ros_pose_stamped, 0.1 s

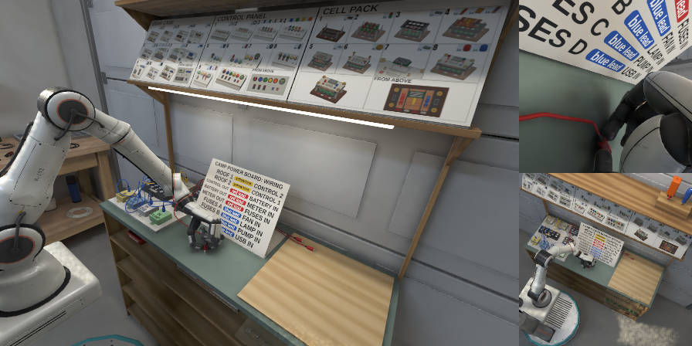R 503 -228 3, -43 -36 -83, 65 -76 -1, 4, tips 24 48 154, 26 84 156, 9 63 100, -14 57 90, -30 56 82. Base. Camera 6 -764 662, 77 49 -40, 56 -83 6
pose: {position: {x: 0.5034, y: -0.2278, z: 0.0031}, orientation: {x: 0.895, y: 0.334, z: -0.277, w: 0.098}}
gripper: {position: 0.0044}
thumb: {thumb_x: 0.0243, thumb_y: 0.0479, thumb_z: 0.1543}
index: {index_x: 0.0259, index_y: 0.0842, index_z: 0.1556}
middle: {middle_x: 0.0090, middle_y: 0.0628, middle_z: 0.0999}
ring: {ring_x: -0.0140, ring_y: 0.0573, ring_z: 0.0904}
little: {little_x: -0.0301, little_y: 0.0557, little_z: 0.0820}
base: {forward: 0.0000, left: 0.0000, turn_left: 0.000}

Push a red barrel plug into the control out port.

pose: {position: {x: 0.5009, y: -0.2291, z: 0.0035}, orientation: {x: 0.863, y: 0.318, z: -0.371, w: 0.131}}
gripper: {position: 0.0050}
thumb: {thumb_x: 0.0244, thumb_y: 0.0487, thumb_z: 0.1543}
index: {index_x: 0.0252, index_y: 0.0856, index_z: 0.1566}
middle: {middle_x: 0.0088, middle_y: 0.0627, middle_z: 0.1017}
ring: {ring_x: -0.0142, ring_y: 0.0573, ring_z: 0.0919}
little: {little_x: -0.0297, little_y: 0.0558, little_z: 0.0823}
base: {forward: -0.0001, left: 0.0001, turn_left: 0.000}
